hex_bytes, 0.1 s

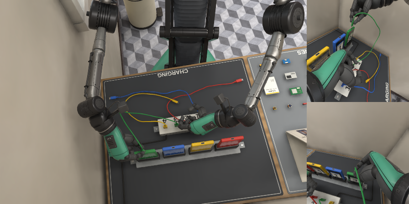R -121 817 141, 54 84 2, 5 0 -100, 0, tips 15 37 124, 16 55 125, 6 45 62, -10 43 56, -22 42 51. L 29 883 287, -49 59 64, 69 -19 70, 12, tips 17 -28 106, 17 -66 108, 6 -43 74, -10 -40 66, -22 -39 60. Base. Camera 1021, -9 93 35, 100 10 0

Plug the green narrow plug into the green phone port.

7F57FE8158238217F5FFF800800800800800800800800800800800800800800800800800800800800800DF0800800800800800800800800800800800800800800800800800800
